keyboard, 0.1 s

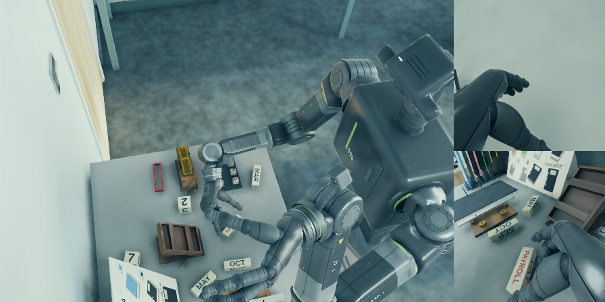R 49 1316 637, 61 64 -46, -60 0 -80, 68, tips 15 -10 124, 15 102 125, 6 44 74, -10 41 66, -22 39 59. L -2 603 243, -99 -11 1, 1 8 100, 96, tips 15 12 123, 21 -106 124, 4 -106 125, -13 -107 122, -28 -104 102. Base. Camera 1354, 3 82 56, 100 -3 0

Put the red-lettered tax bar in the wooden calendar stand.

R> d1 f4 s1 x1
